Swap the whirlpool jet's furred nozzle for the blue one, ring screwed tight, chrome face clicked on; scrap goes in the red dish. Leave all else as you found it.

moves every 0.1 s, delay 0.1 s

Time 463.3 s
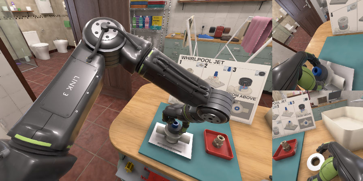C534 R604615281453567558577500564082t515498625i524595626m506596625r490540566l479539559e619559167 L538595329499600500542500409046t515484624i524423626m506422625r490460566l479461559e482516324

Lt503464488i498520495r500500497l501500497
Lt504463488i497521495m500519494r500500497l500500498
Rt500504500i500496500m500495500 L499499500500503500500r500500497l500500498
R499498501499500500500 L499499500500513500500r500500497l500500498
Rt500504500i500496500m500495500 L499499500500526499500
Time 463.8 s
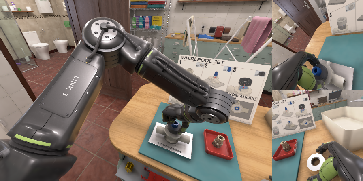C534 R604615281453567557577500564077t515500625i524593626m506593625r490540566l479539559e619559167 L538595329499600499538500407042t515482624i524424625m506424625r490460561l479461555e481516324

Rt500504500i500496500m500495500 L499499500500539499500r500499497l500499498
Rt500504500i500496500m500495500 L499499500501548500500e460501511
Rt500504500i500496500m500495500 L499499500501552500500
Rt500504500i500496500m500495500 L499499500500551500500i498521495r500499498l500499498e451510511
Rt500504500i500496500m500495500 L499499500500551500500
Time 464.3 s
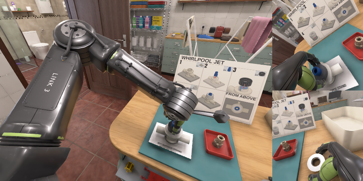C534 R604615281453567557577500564064t515506625i524586626m506585625r490540566l479539559e619559167 L538596329499600499457499410042t515482624i524425625m506425625r490459558l479460553e463517329

Rt500504500i500496500m500495500 L499499500501548499500e459512504
Rt500504500i500496500m500495500 L499499499501543499500t503462487r499498499e469506500
Rt500499500i500495500m500500499 L499499499500537500500
Ri500495500 L499499500500535500500
Ri500500499m500499500 L499498500500534499500e487523508
